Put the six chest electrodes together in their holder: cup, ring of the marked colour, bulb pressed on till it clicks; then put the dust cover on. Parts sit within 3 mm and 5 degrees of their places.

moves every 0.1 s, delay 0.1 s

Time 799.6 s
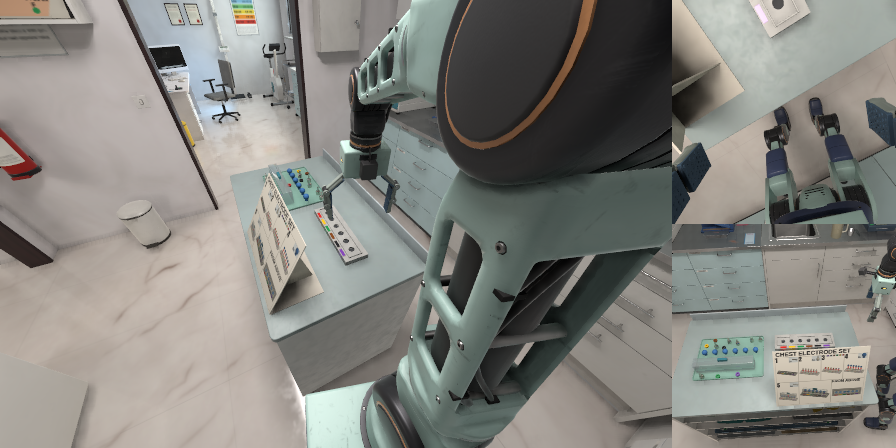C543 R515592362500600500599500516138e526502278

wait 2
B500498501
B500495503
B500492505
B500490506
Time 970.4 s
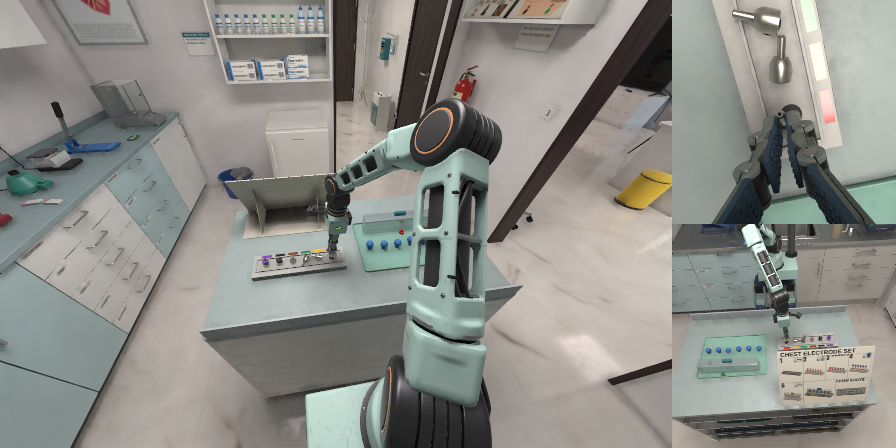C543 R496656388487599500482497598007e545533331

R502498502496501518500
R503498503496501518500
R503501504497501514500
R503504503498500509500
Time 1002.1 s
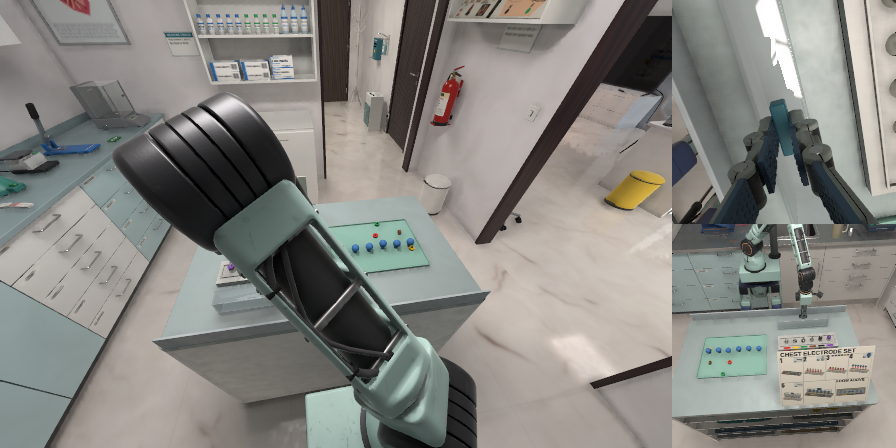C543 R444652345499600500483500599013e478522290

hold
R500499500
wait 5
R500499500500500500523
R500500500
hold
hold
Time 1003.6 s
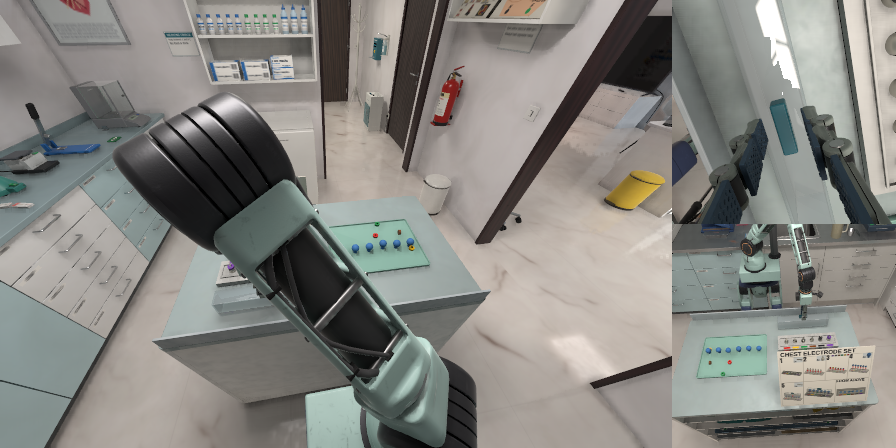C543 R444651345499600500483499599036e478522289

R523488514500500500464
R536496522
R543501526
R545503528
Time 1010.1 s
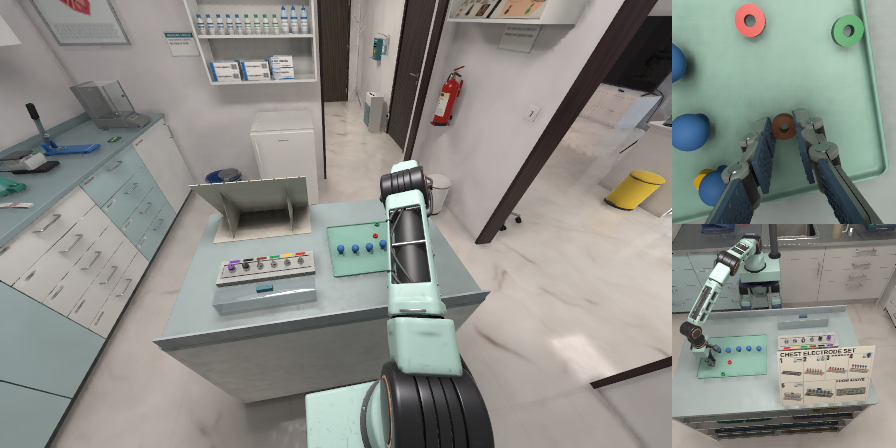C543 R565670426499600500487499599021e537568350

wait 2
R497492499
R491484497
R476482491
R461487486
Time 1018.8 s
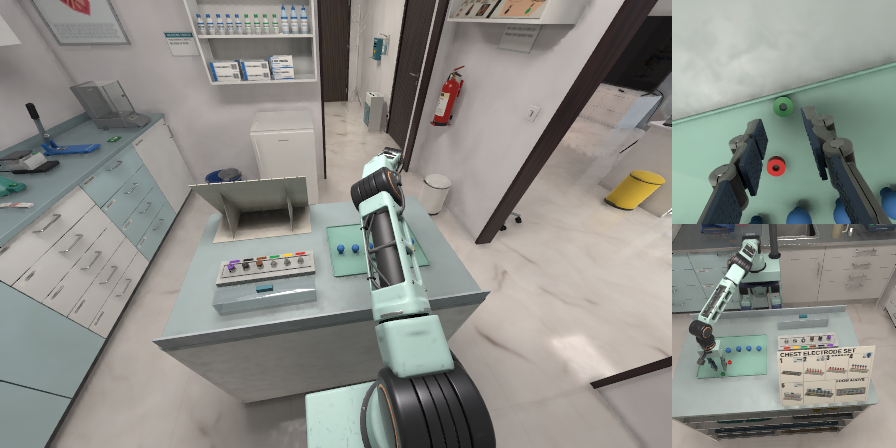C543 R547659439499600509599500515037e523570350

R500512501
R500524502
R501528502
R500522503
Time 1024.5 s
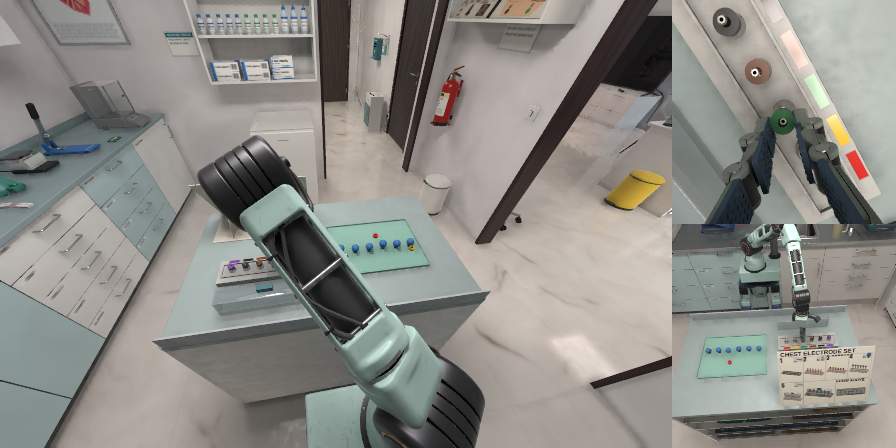C543 R443658379492600501510499599020e475539311

R500506500
R500503500
R500501500
R500501500
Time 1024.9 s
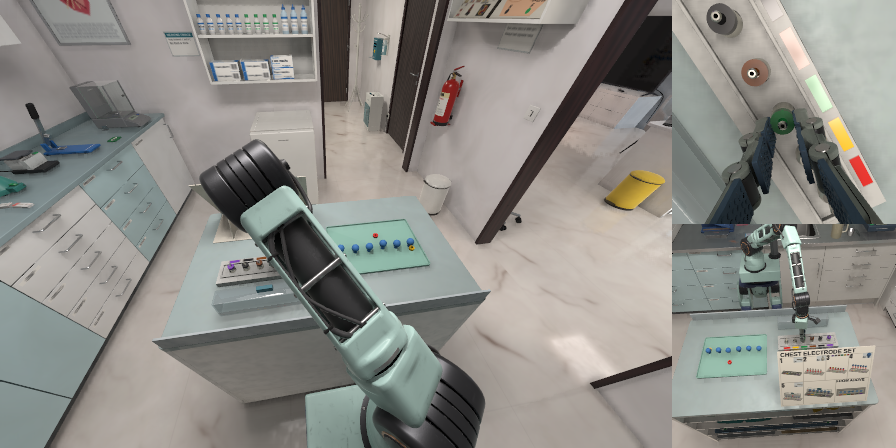C543 R443661379492600501510499599020e474540312

hold
hold
R500500500500500500515
R500500500500500500512
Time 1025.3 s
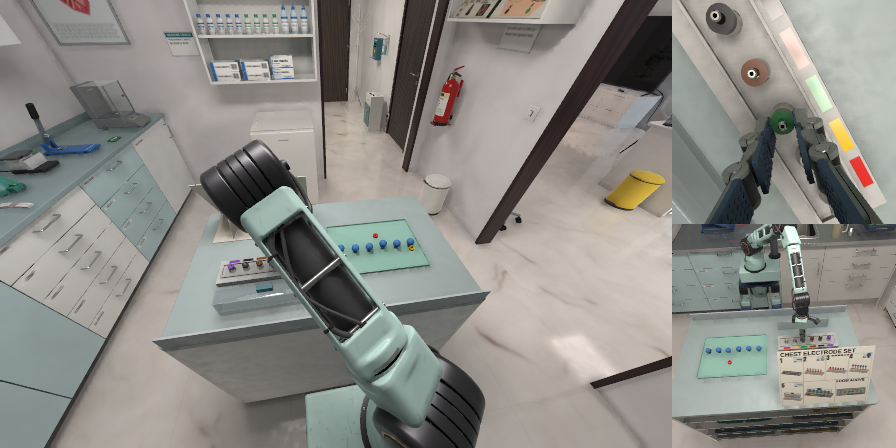C543 R443661379492600501510499599020e474540312

hold
hold
R500498500
R500489500
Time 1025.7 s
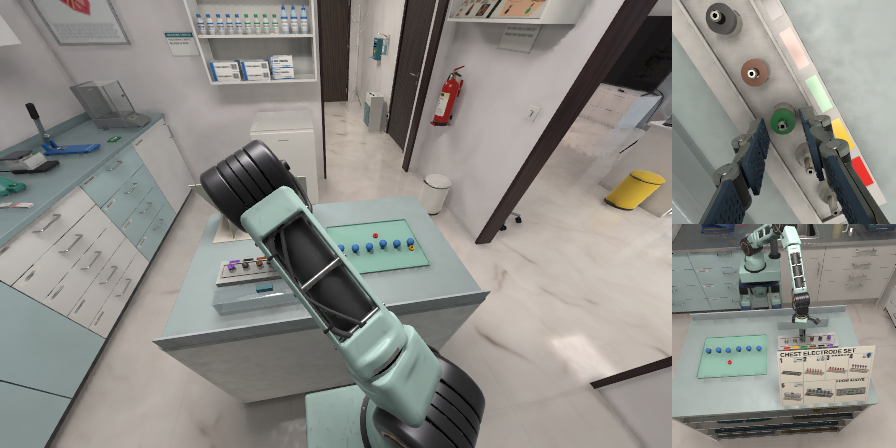C543 R443661379492600501510499599033e474540312

R503479501
R516479507e507489497
R531484513500499499504
R541491518500498499500
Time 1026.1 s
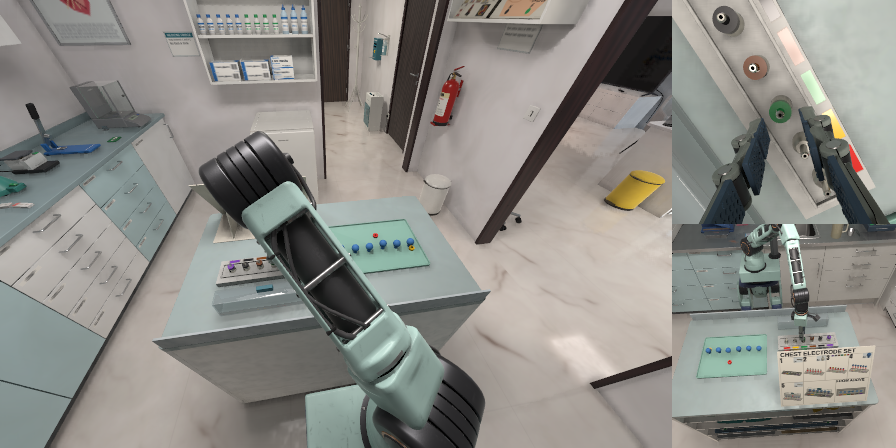C543 R446654380492600502510499599033e476537311

R547496521500497499500
R550499521499496499500
R551501521499495498500
R550502522500495498500e518504517
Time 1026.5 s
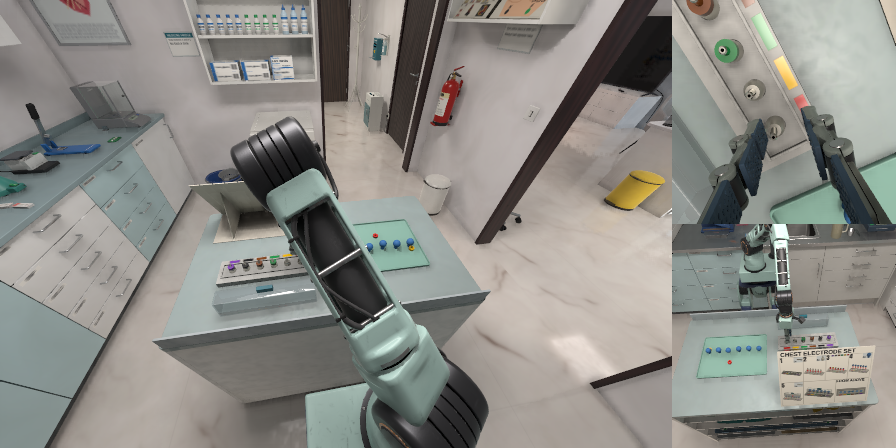C543 R465652389493600501506499600037e485534317

R550503522500496498500e517506516
R550503521500496499500e519506517
R550504521500496499500
R550504522501496498500
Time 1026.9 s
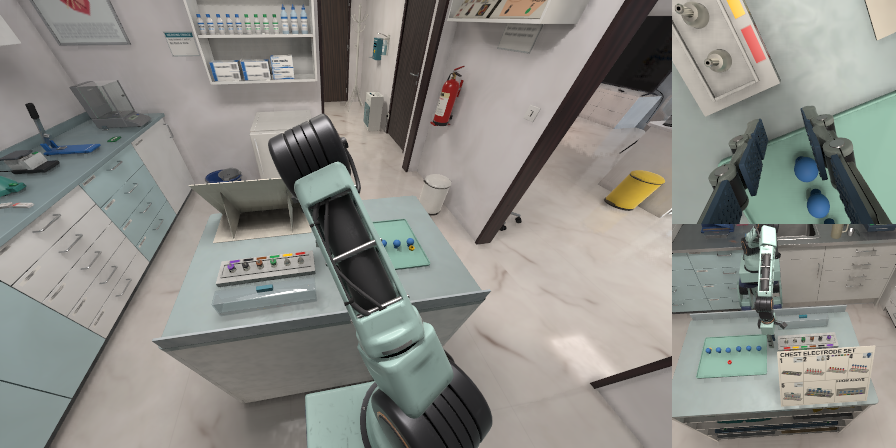C543 R487653398495600500499500600037e493536324

R550504522501496498500
R550503521500495499500
R550504521500495499500
R550504522500496498500e521515517
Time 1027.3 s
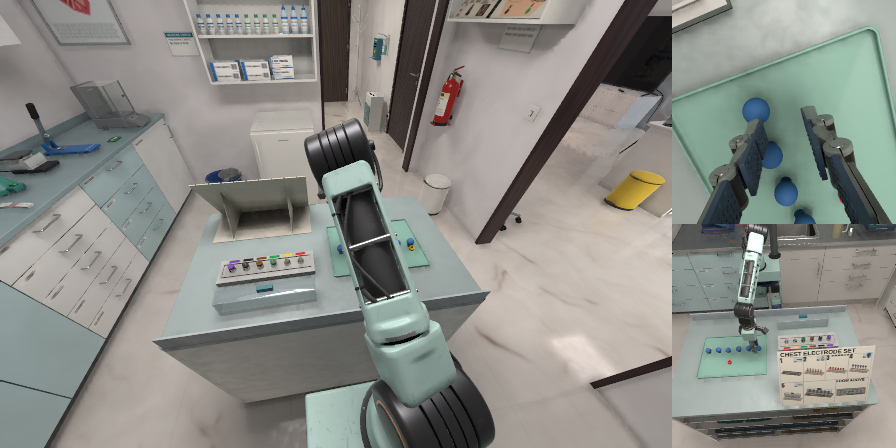C543 R509654408497600500492500600037e504540333

R549504521500496498500e521518517
R549505521501496499500e525519517
R549506520501497499500
R538507516
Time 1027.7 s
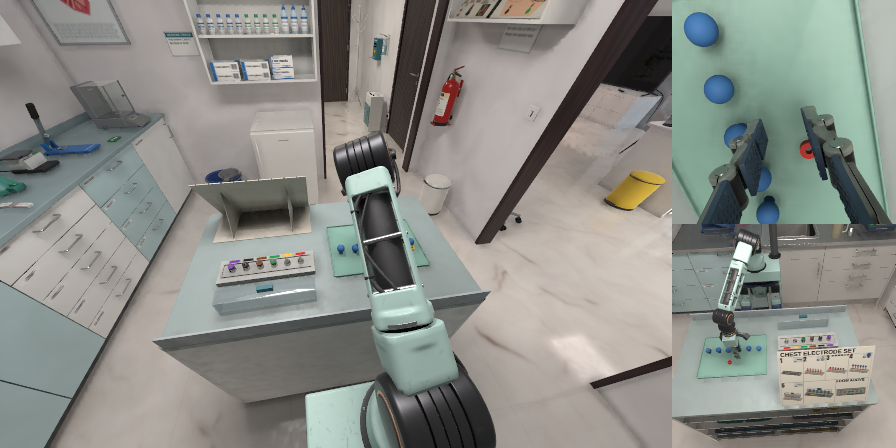C543 R531656417499600500485500599037e515548341

R524507511
R511505505
R503501502
hold
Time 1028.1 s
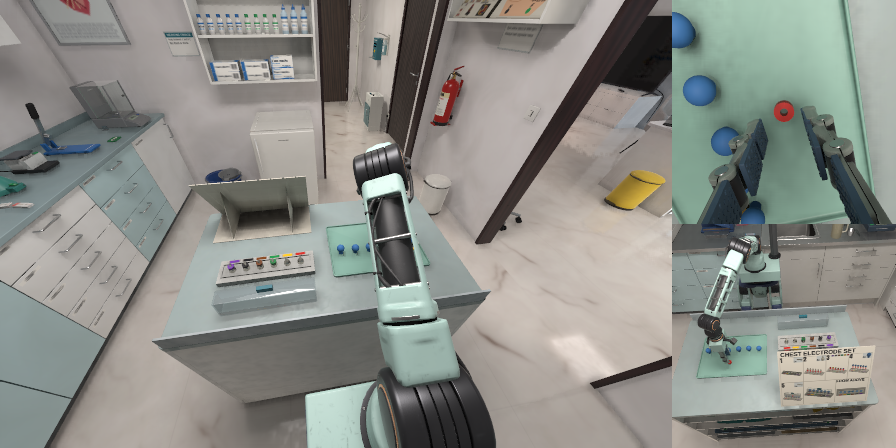C543 R542659422500600500484500599037e522554345

hold
R500513500
R500525499
R500527499
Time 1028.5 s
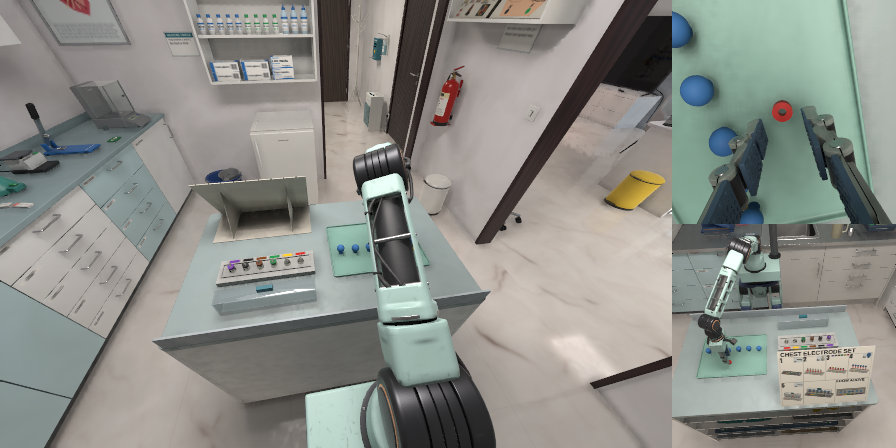C543 R542660423500600501484499599037e522555345

R500521500
R500512500500499500500
hold
hold
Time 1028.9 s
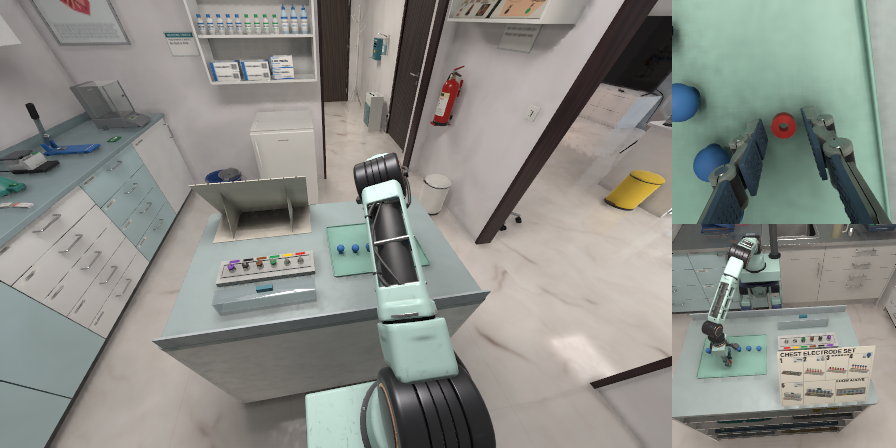C543 R542670422500600500484500599037e523560347

R499499500500500500479
hold
hold
hold
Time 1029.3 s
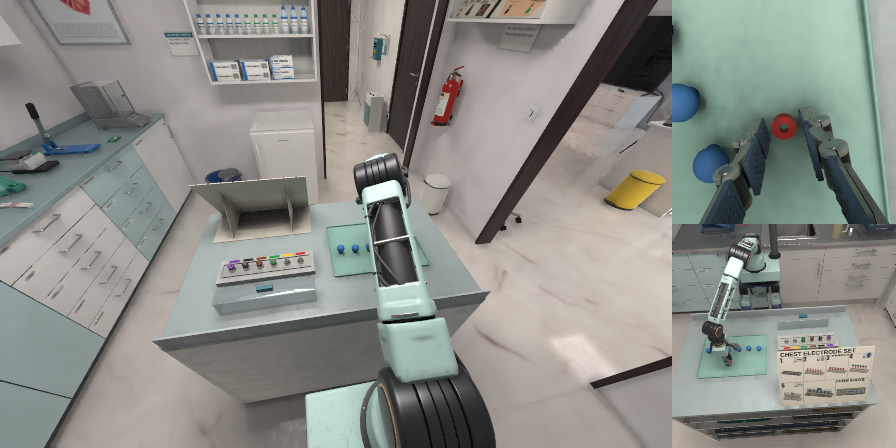C543 R542670423500600500483500599027e523560347

hold
hold
R501500500500500500494
hold
R500500500
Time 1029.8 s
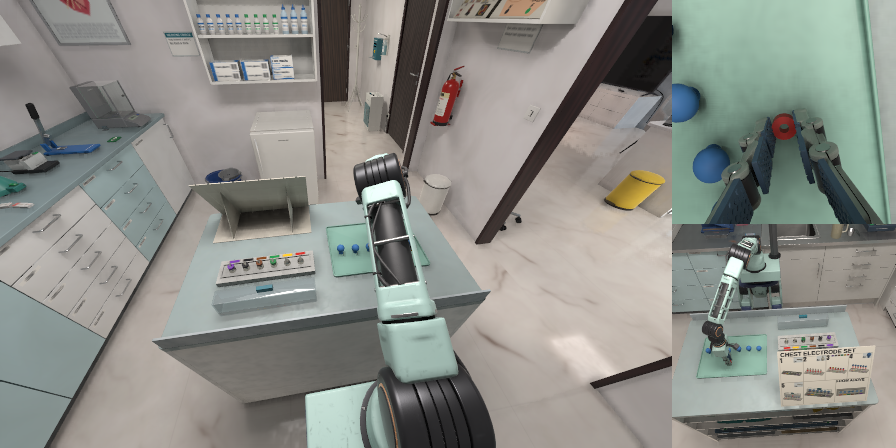C543 R542670423500600500483500599021e523560347

hold
hold
hold
hold
R497492499
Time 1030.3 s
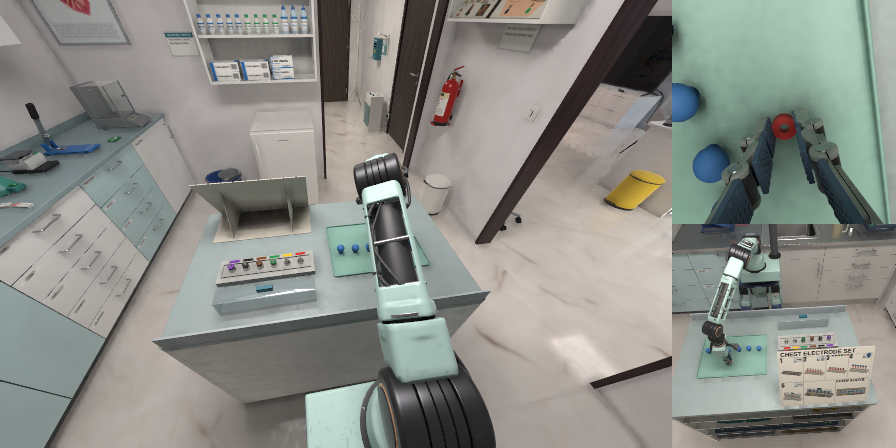C543 R542670423500600500483500599021e523560347

R491485496
R476482488
R463483481
R455484477e468473480
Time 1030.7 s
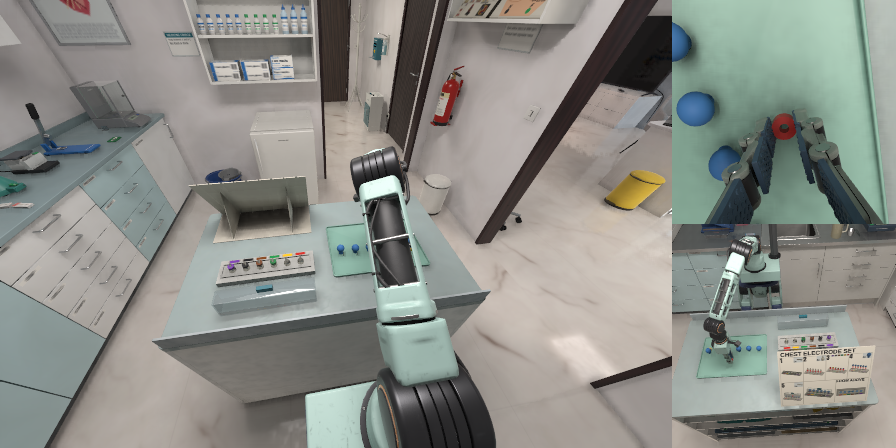C543 R537665420500600500484499599021e520554345

R453485476
R452486477
R453486477
R454487476
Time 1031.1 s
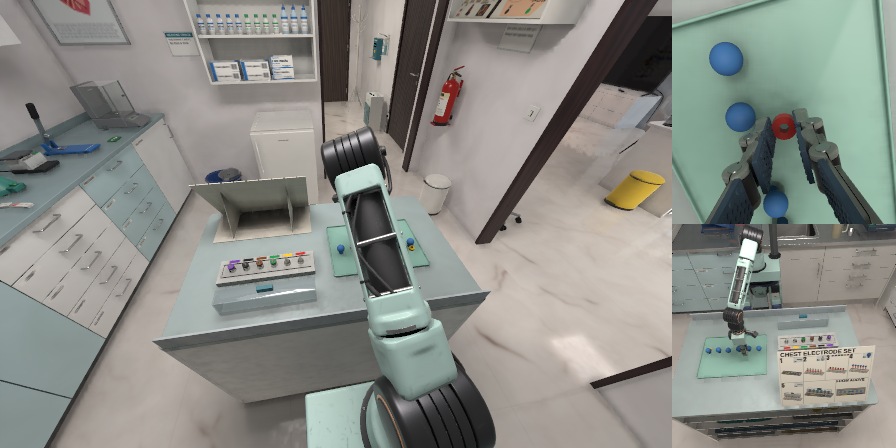C543 R517658410500600501484499599021e507543336

R453488476e475485477
R453488477
R452487476
R452487476
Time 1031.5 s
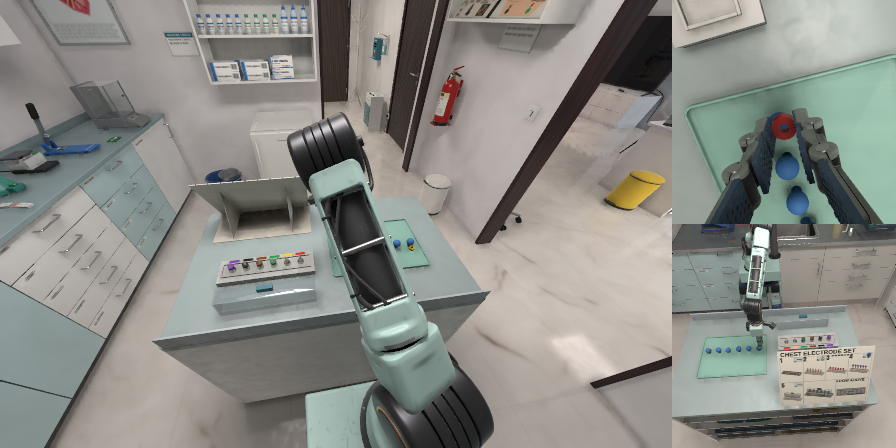C543 R497653400500600501483499599021e497535326

R453488477500500500500
R453490477
R455491477e480495480
R466497482
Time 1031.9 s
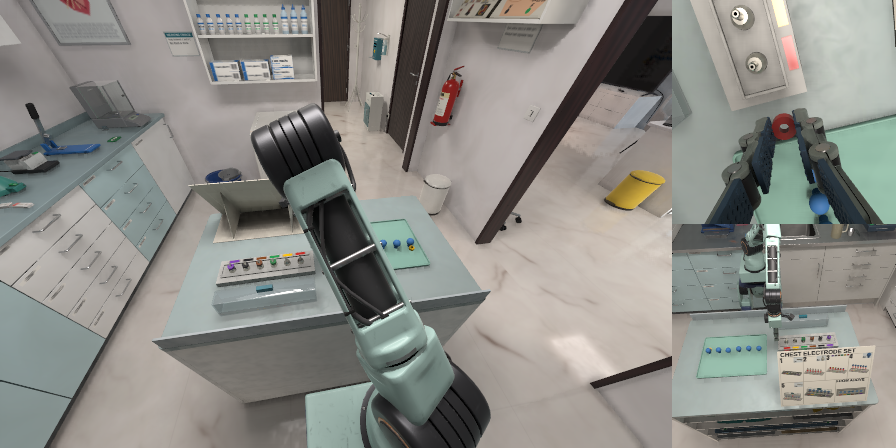C543 R476647389500600501484499599021e489531316

R478503489
R490504496
hold
hold
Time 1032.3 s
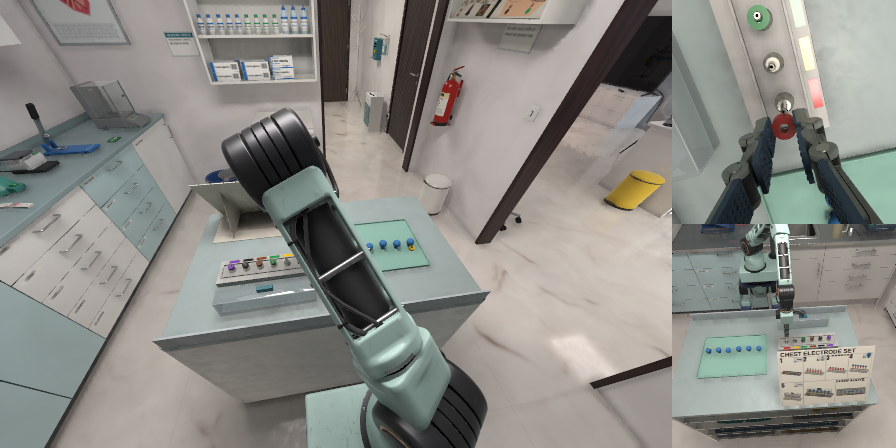C543 R466648383500600500484500599021e484531311

hold
R500508500
R500516499500500499500
R500519500
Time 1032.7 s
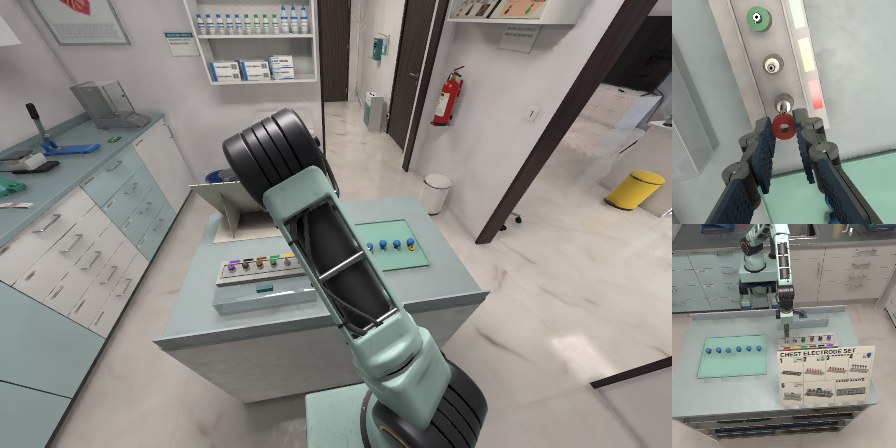C543 R466649384500600500483500599021e484531312

R500516500
R500511500
R501508499
R500509500
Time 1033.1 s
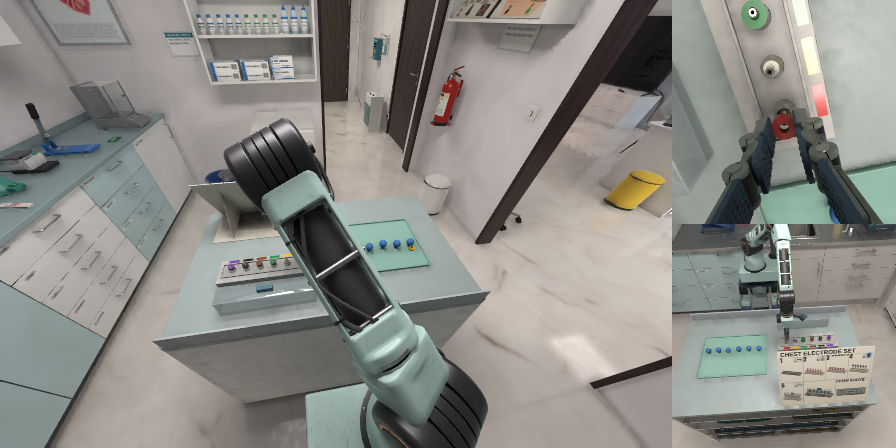C543 R466655383501600500484500599021e482535314

R500510500
R500510500
R501508500
R500506501
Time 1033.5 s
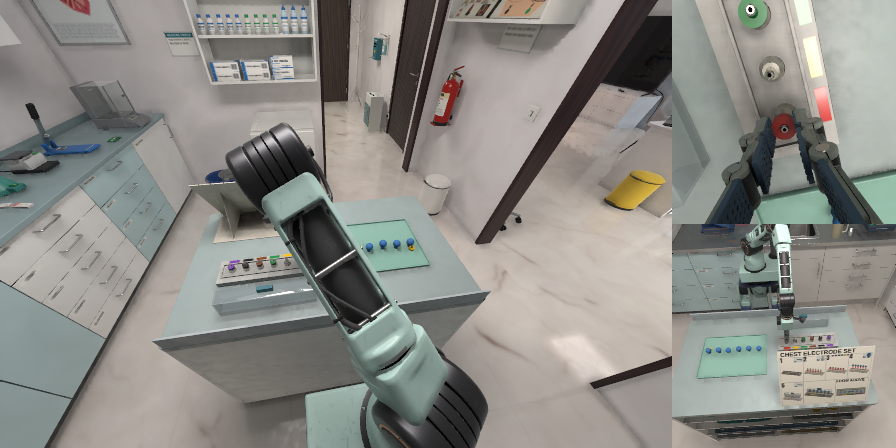C543 R466659383501600500483500599021e482536316

R500504500
R500502500
hold
hold
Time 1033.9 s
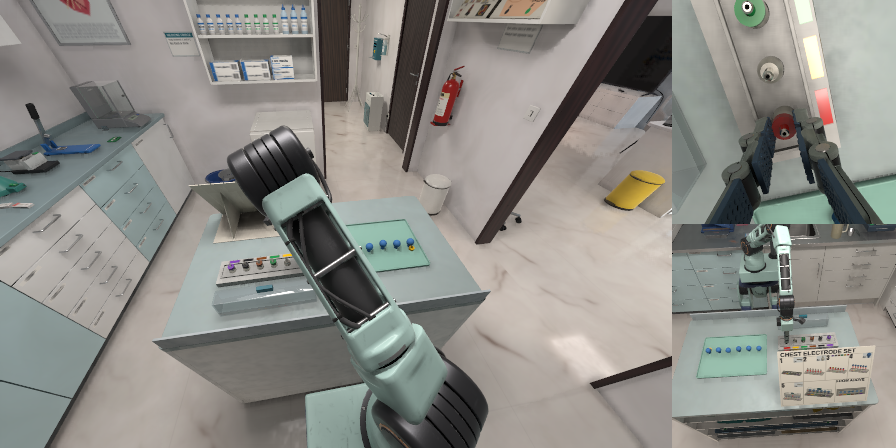C543 R466661383501600500484500599021e481537317

R500500500500500500515
R500500500500500500512
hold
hold
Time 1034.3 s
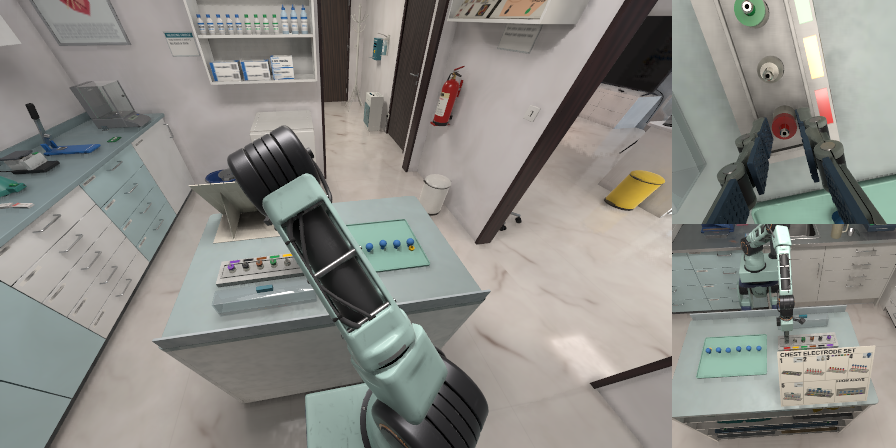C543 R466661383501600500484500599032e481537317

R500493500
R500481500
R507470501500502500500
R520466503500505500500e511482489
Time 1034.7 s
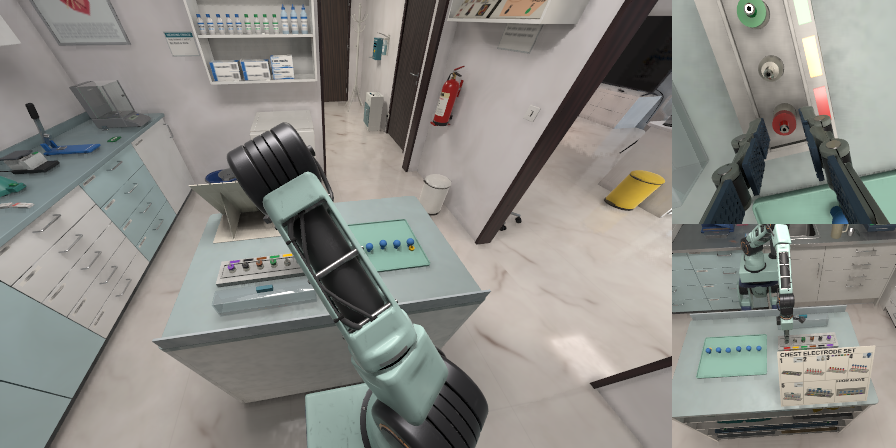C543 R466658383501600500483500599033e482535315

R534473505501509500504
R544487506501514501500
R551499508502517501500
R552504508502518501500
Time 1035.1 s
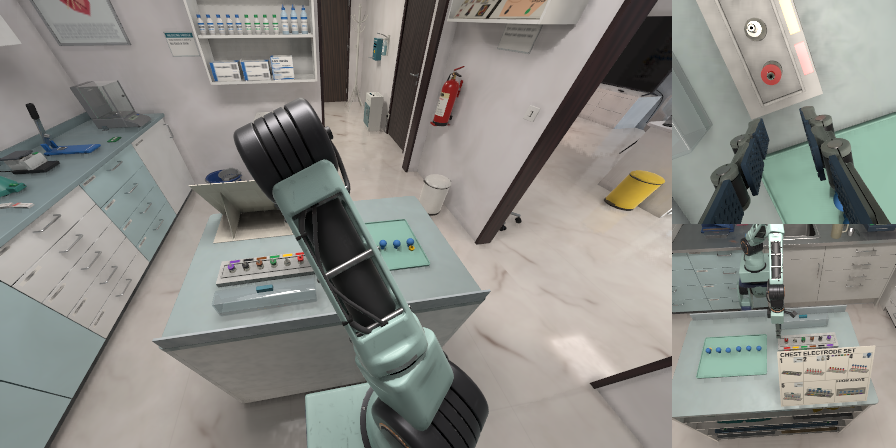C543 R479647385500600502497498600037e489528313

R552505508502519502500e516498508
R552505508502519502500
R551505507502519502500
R552505508502519502500
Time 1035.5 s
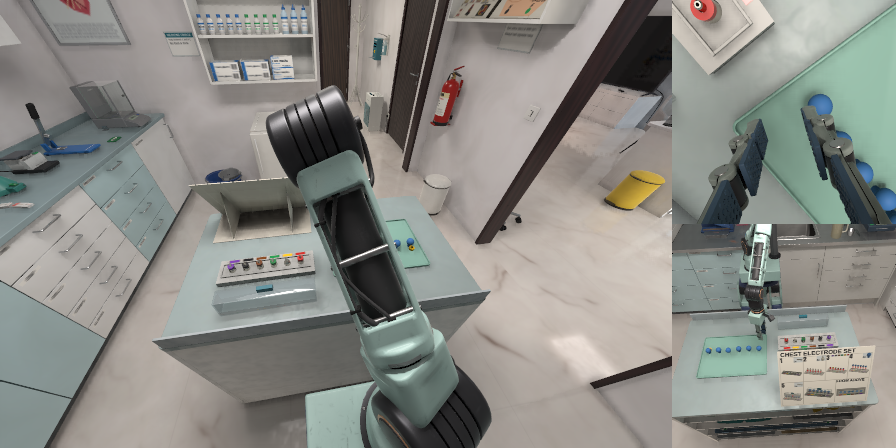C543 R502649389498600505525496597037e496526316

R552505508502518502500
R552506508501518502500e517505514
R551505507501519502500
R551505508502519502500
